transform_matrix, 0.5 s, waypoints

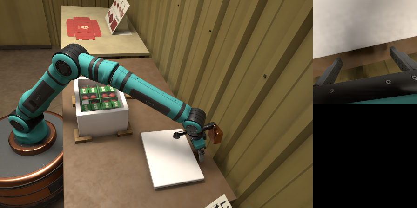R 916 -448 38, 34 0 -94, -1 100 0, 110. Base. Camera 466 -950 810, 28 71 -65, 96 -23 15
matrix: -0.939 -0.010 0.345 0.916 -0.008 1.000 0.005 -0.448 -0.345 0.002 -0.939 0.038; gripper: 0.110
base: 0.000 0.000 0.000

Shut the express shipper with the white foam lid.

matrix: -0.937 -0.014 0.348 0.841 -0.014 1.000 0.002 -0.444 -0.348 -0.003 -0.937 0.026
